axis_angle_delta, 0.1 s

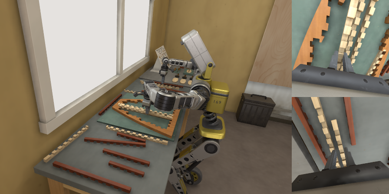R 386 -449 59, 0 0 -100, 1 100 0, 25. L 356 169 61, 3 -24 -97, -2 -97 23, 15. Base. Camera 96 1224 670, 23 -88 -42, -95 -29 8

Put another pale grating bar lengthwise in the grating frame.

right position: 0.0 0.1 0.1; rotation: -0.58 -0.74 -0.35 0.2
left position: 0.1 -0.2 -0.2; rotation: -0.66 -0.75 -0.06 0.3; gripper: 0.1
base: 0.0 0.0 0.0
